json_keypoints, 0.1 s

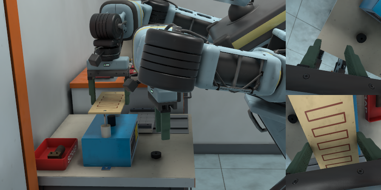R 499 37 959, 0 -1 -100, 100 0 0, 85. L 346 164 915, 0 -1 -100, 30 -96 1, 47. Base. Camera 291 1144 1290, 10 -96 -27, -100 -9 -4
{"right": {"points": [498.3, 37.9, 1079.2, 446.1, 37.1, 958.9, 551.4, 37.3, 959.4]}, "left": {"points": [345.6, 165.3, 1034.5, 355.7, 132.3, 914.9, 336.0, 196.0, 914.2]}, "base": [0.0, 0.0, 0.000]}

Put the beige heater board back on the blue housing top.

{"right": {"points": [498.3, 37.8, 1075.1, 451.1, 37.1, 955.0, 546.4, 37.3, 955.3]}, "left": {"points": [345.4, 165.5, 1034.6, 355.6, 132.5, 914.9, 335.9, 196.2, 914.3]}}
